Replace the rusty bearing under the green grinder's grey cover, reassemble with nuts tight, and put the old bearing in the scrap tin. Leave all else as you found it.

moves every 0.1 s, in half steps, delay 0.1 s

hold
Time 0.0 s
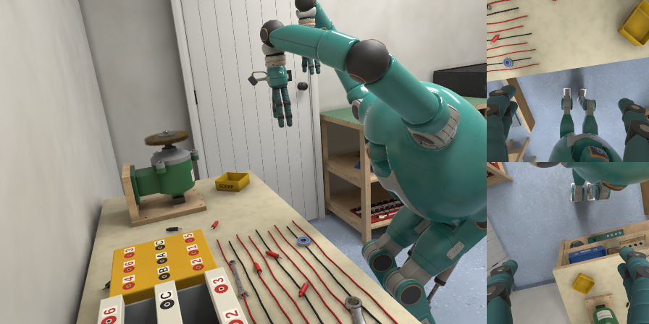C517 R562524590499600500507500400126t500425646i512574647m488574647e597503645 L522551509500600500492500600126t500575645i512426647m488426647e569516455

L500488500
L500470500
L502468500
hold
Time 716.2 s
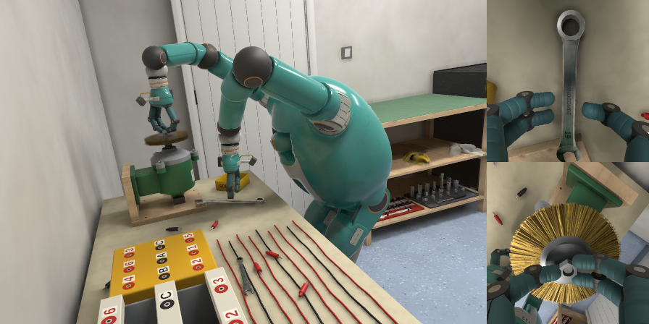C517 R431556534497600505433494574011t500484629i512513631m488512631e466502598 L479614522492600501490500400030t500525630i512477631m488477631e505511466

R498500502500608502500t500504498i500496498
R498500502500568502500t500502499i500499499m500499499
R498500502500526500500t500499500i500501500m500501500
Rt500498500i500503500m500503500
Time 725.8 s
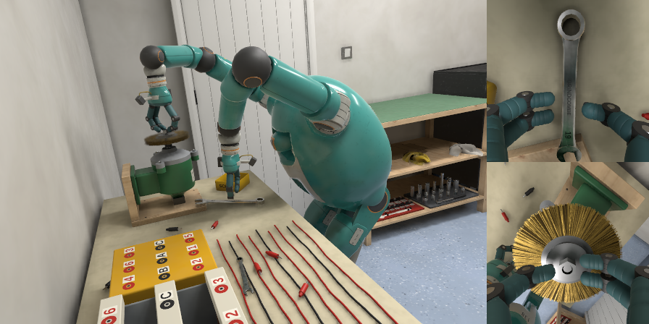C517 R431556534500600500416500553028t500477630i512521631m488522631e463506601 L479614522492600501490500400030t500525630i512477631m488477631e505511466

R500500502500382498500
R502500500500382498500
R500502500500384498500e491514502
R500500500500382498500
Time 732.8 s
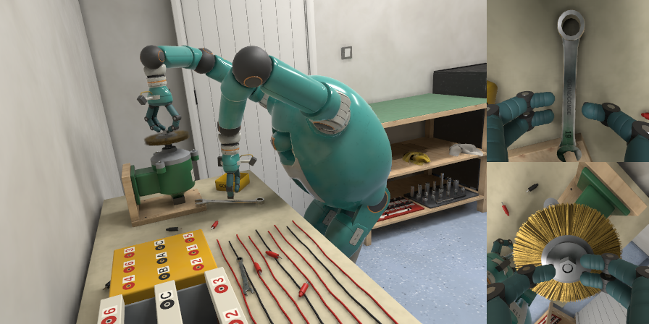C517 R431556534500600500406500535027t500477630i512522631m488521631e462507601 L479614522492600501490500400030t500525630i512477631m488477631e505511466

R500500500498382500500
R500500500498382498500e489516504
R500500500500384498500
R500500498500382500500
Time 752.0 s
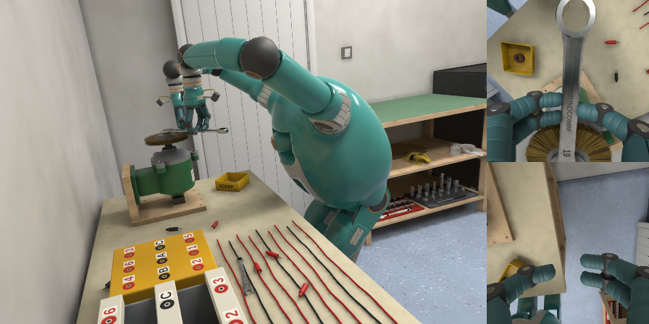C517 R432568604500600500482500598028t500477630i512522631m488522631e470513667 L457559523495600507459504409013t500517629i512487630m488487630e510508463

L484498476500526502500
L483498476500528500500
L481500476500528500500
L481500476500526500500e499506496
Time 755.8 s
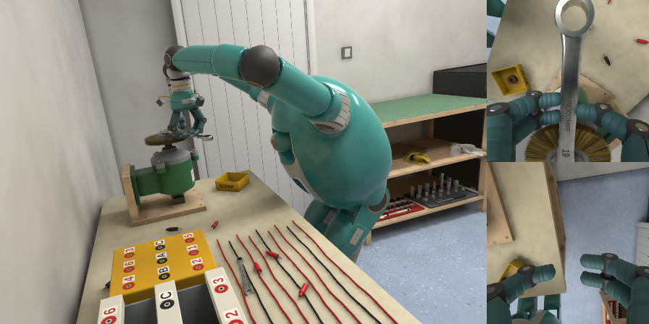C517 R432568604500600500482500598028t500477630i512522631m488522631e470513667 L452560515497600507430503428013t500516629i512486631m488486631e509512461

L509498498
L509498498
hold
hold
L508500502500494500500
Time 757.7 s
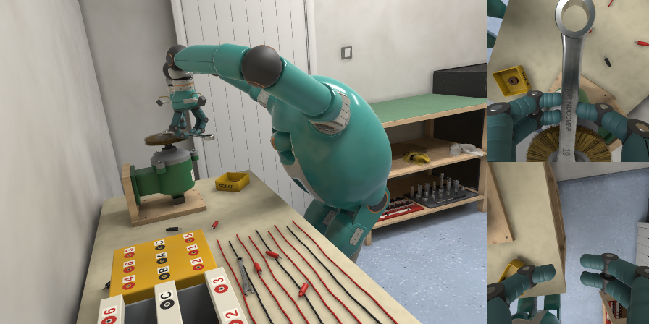C517 R432568604500600500482500598028t500477630i512522631m488522631e470513667 L454559514497600508431503428013t500517629i512487631m488486631e511512459

L546494475m500510494
L560484467t500490494i500508496
L569476463m500510495e563492462
L574480460m500509495
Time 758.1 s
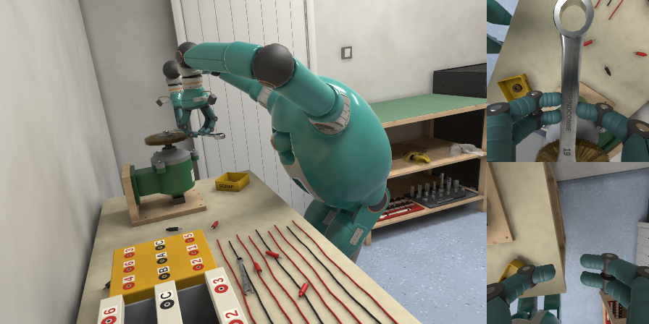C517 R432568604500600500482500598028t500477630i512522631m488522631e470513667 L465557508497600508431503428014t500517629i512486631m488486631e522511451

L574490456i500508496
L558490447500494500500
L540492437500486498500t500490495
L534510423500470498500
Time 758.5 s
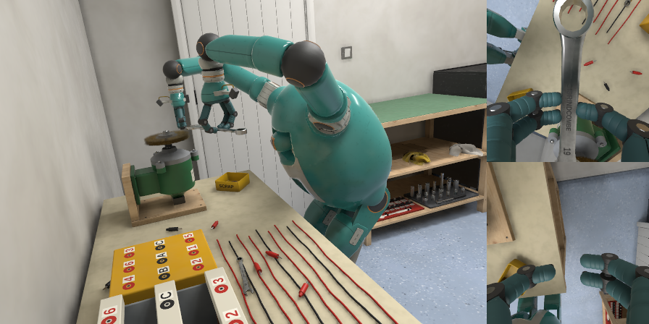C517 R432568604500600500482500598028t500477630i512522631m488522631e470513667 L479554497496600508433503426014t500517629i512486631m488486631e537514443

L537532412498456498500
L541540409498450498500i500507497
L541542409500450498500
L542542407500450500500
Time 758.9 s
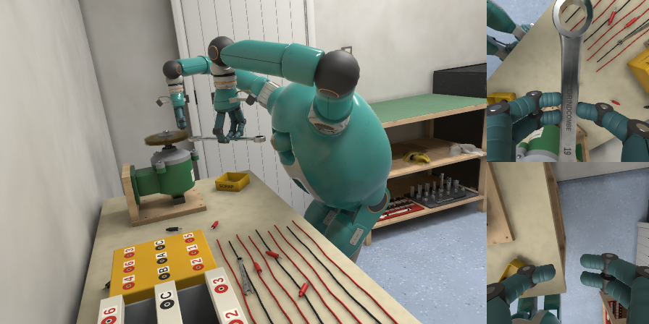C517 R432568604500600500482500598028t500477630i512522631m488522631e470513667 L486560481496600507456504410014t500517629i512486631m488486631e549520437

L542542407498450500500
L541542409498450498500
L541542409500450498500
L541540409500448500500
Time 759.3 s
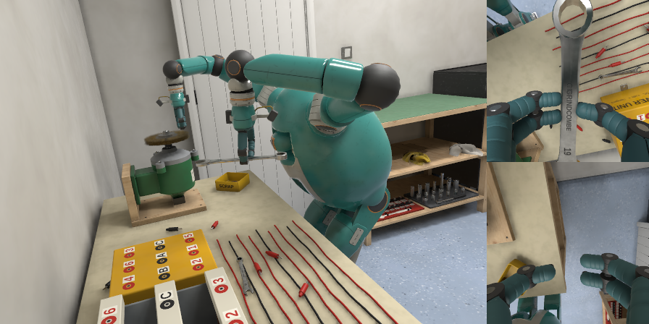C517 R432568604500600500482500598028t500477630i512522631m488522631e470513667 L497571458494600505497505400014t500517629i512486631m488486631e572530434

L541540409500450500500e562530507
L540542406500450498500e554530507
L540542406500450498500
L541542409500450500500
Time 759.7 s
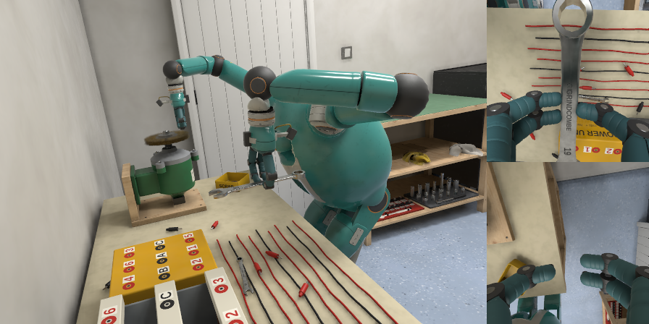C517 R432568604500600500482500598028t500477630i512522631m488522631e470513667 L506580437494600503535505407014t500517629i512486631m488486631e585536436

L541540409500450500500
L542540407498450500500e525512507
L539542408500450500500
L539542408500450500500
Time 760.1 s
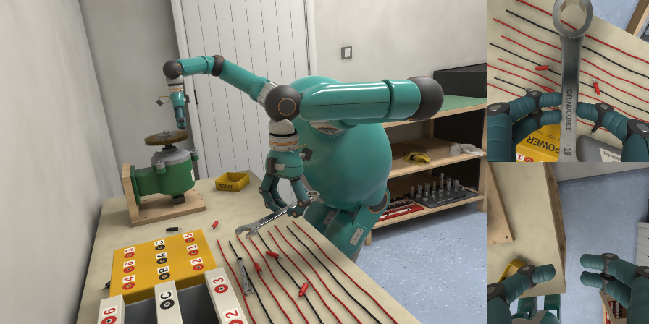C517 R432568604500600500482500598028t500477630i512522631m488522631e470513667 L514589420494600501564505423014t500517629i512486631m488486631e590537437

L541542409500450498500
L539540408500450500500e498500500
L539542408500450500500e489502496
L539542408500450500500e481500492
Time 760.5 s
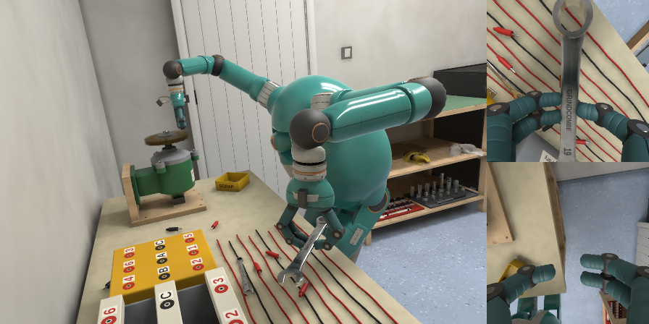C517 R432568604500600500482500598028t500477630i512522631m488522631e470513667 L523598399494600500588505453014t500517629i512486631m488486631e591537438

L539542408500450500500e473498490
L539544408500458500500
L539550412500468500500
L531560427500482500500
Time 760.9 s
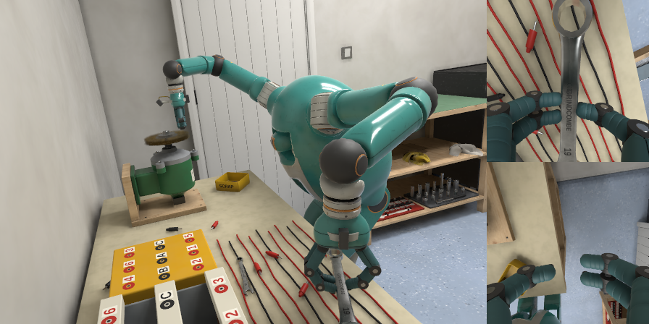C517 R432568604500600500482500598028t500477630i512522631m488522631e470513667 L534609377495600499599505490014t500517629i512486631m488486631e581536434

L526568444
L513544466
L505514487
hold
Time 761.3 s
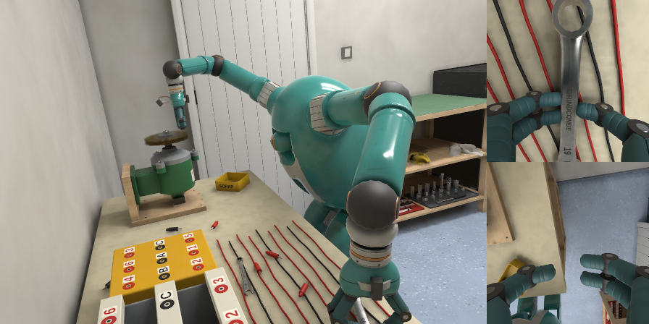C517 R432568604500600500482500598028t500477630i512522631m488522631e470513667 L538620366495600498600505495014t500517629i512486631m488486631e570536432

hold
hold
hold
L498506502498500500500
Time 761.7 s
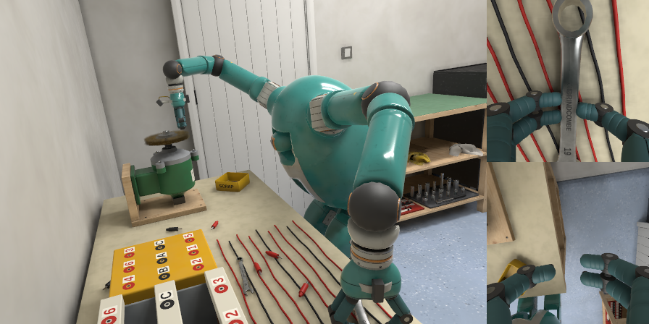C517 R432568604500600500482500598028t500477630i512522631m488522631e470513667 L538620366495600498600505495014t500517629i512486631m488486631e570536432

L498514502498500502500
L500514500
L500512500
hold
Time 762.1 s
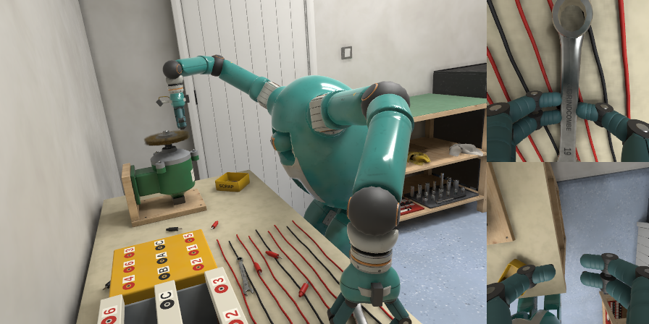C517 R432568604500600500482500598028t500477630i512522631m488522631e470513667 L538622366494600497600506494014t500517629i512486631m488486631e570537432

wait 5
L500502500
hold
hold
L500504502
L500506502
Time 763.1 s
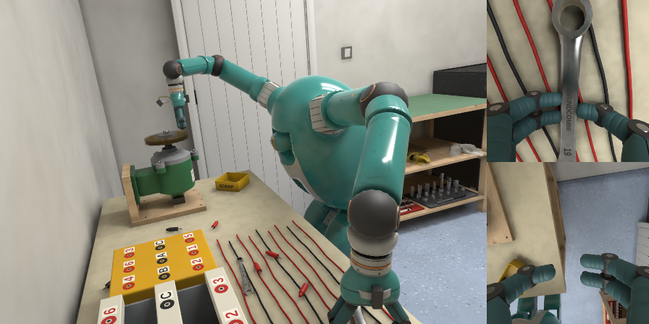C517 R432568604500600500482500598028t500477630i512522631m488522631e470513667 L538623366494600497600506494014t500517629i512486631m488486631e569537432

hold
L500506500
hold
hold
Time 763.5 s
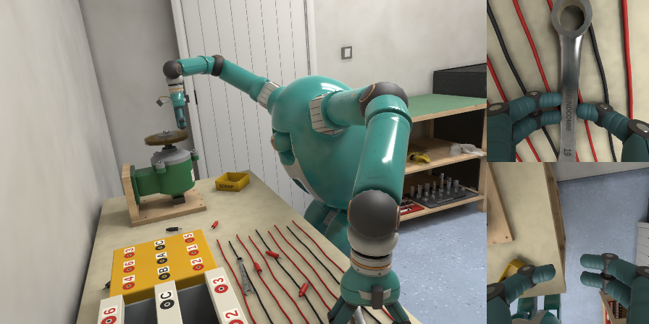C517 R432568604500600500482500598028t500477630i512522631m488522631e470513667 L538623366494600497600506494014t500517629i512486631m488486631e569537432

Lt500493497i500506498m500507496
Lt500498499i500502500m500503499
Lt500501500i500499500m500499500
Lt500502500i500498500m500498500
Lt500503500i500496500m500497500
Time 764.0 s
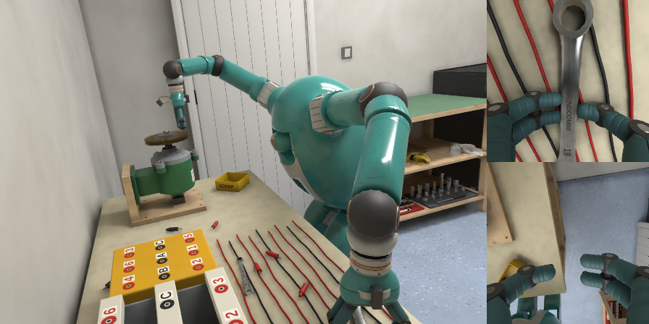C517 R432568604500600500482500598028t500477630i512522631m488522631e470513667 L538623366494600497600506494016t500518629i512485631m488485632e569537432

L502506500t500505500i500495500m500496500
Lt500510502i500490500m500489499
Lt500511503i500489500m500489499
Lt500510503i500490500m500489499
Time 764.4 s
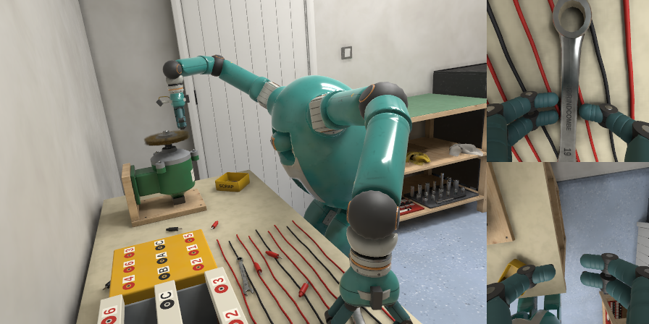C517 R432568604500600500482500598028t500477630i512522631m488522631e470513667 L538623366494600497600506494026t500522627i512479630m488479631e569537432

Lt500509503i500495500m500498500
Li500501500
Lt500507503i500503500m500503500
Lm500502500
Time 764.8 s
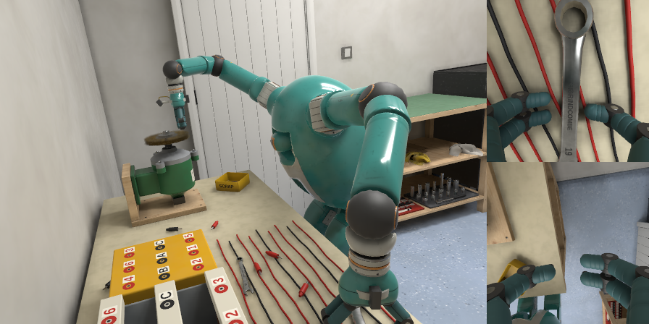C517 R432568604500600500482500598028t500477630i512522631m488522631e470513667 L537623366494600497600506494036t500528628i512474630m488475630e569537432

Lt500505504i500502500
Lt500504504
L506504501
L506492501t500503504
L504474499t500503504
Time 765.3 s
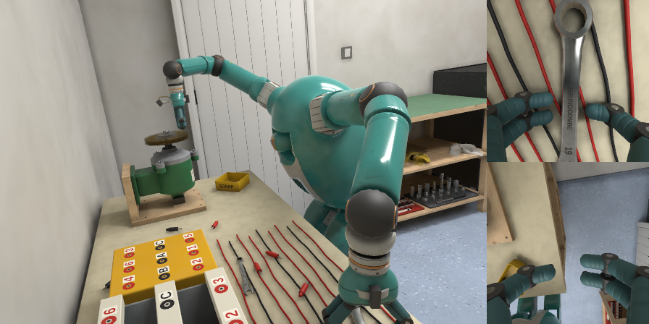C517 R432568604500600500482500598028t500477630i512522631m488522631e470513667 L538623367495600497600505494036t500529630i512476630m488476630e569537432

L500452498t500499501
L502434500t500504499i500491502m500491502
L501420506t500506504i500483513m500483513
L499412514t500519513i500476516m500476516e534486511
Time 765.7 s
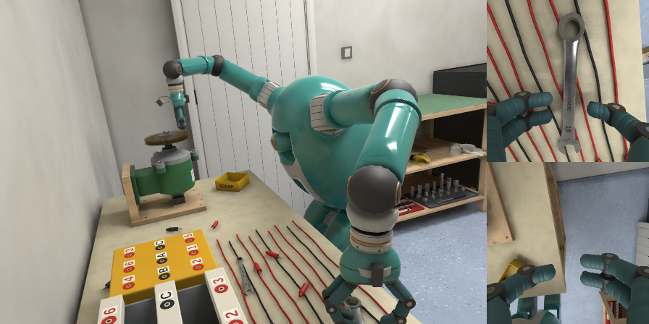C517 R432568604500600500482500598028t500477630i512522631m488522631e470513667 L538611367494600497600506494042t500532632i512473632m488472631e574536433

L498420538t500521513i500481512m500482512e550486516
L498430561i500487505m500487505e563492521
L495434573498500500500e563496521
L497438575m500496501e558498524
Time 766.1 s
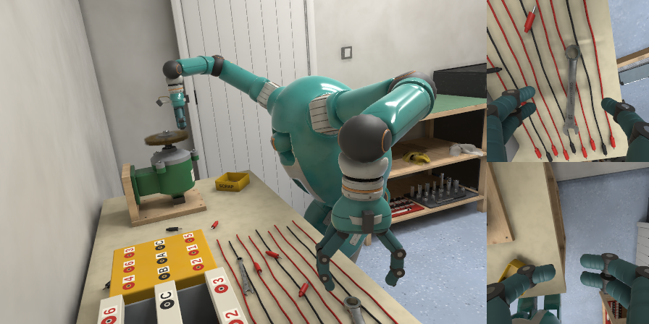C517 R432568604500600500482500598028t500477630i512522631m488522631e470513667 L537593379494600497600505495088t500554646i512449646m488449646e589533438

L495442574
L496448571i500499500
L497468544
L499488516
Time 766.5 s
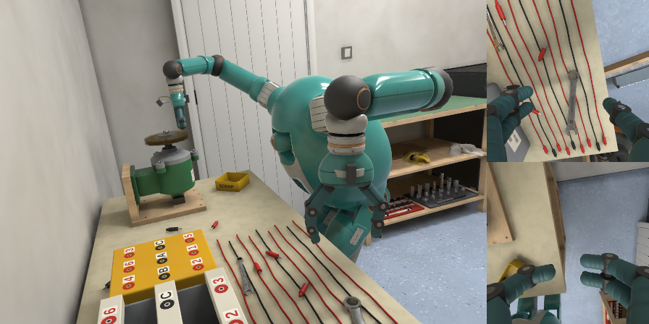C517 R432568604500600500482500598028t500477630i512522631m488522631e470513667 L536583392494600496600505495090t500554645i512448646m488447647e596533441

hold
hold
Rt500496500i500504500m500504500
Rt500489502i500512503m500512503
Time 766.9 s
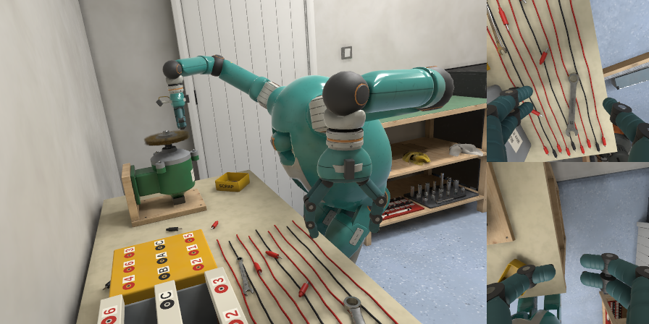C517 R432568604500600500482500598028t500477630i512522631m488522631e470513667 L536582392494600497600505495090t500554645i512447646m488447647e597533442

Rt500486508i500520514m500520514
Rt500480515i500520515m500520515
Rt500486513
Rt500491508
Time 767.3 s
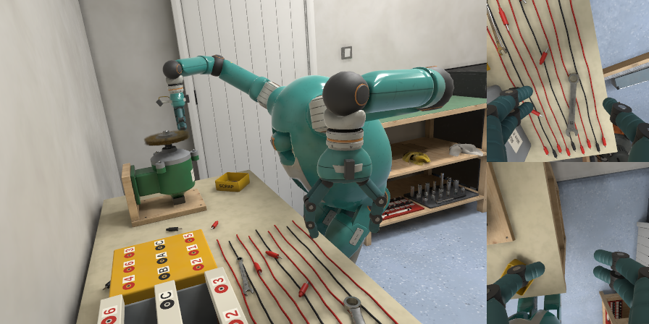C517 R432568604500600500482500598066t500460641i512543644m488543644e470513667 L536582393494600497600505495090t500554645i512447646m488447647e597533442

hold
hold
Rt500499499
Rt500499500
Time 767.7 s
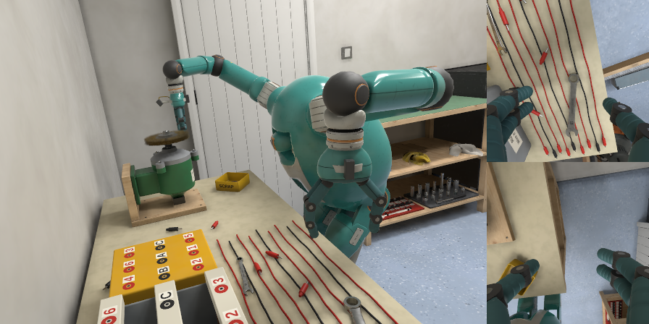C517 R432568604500600500482500598074t500454646i512545646m488545646e470513667 L536582392494600497600506495090t500554645i512447646m488447647e597533442

hold
hold
hold
hold
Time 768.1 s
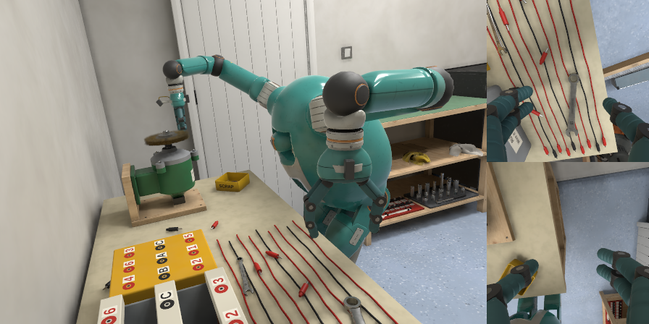C517 R432568604500600500482500598075t500453646i512545646m488545646e470513667 L536582393494600497600506495090t500554645i512447646m488447647e597533442

hold
hold
hold
hold
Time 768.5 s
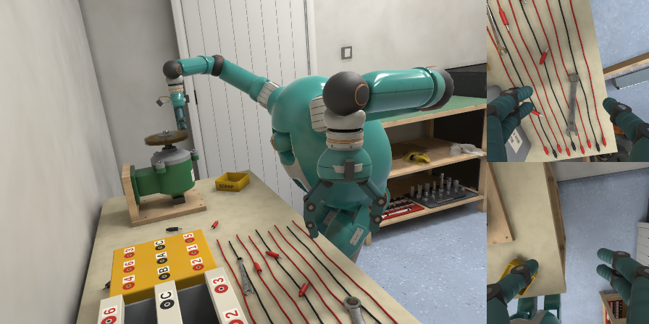C517 R432568604500600500482500598075t500453646i512545646m488545646e470513667 L536582393494600497600506495090t500554645i512447646m488447647e597533442

done
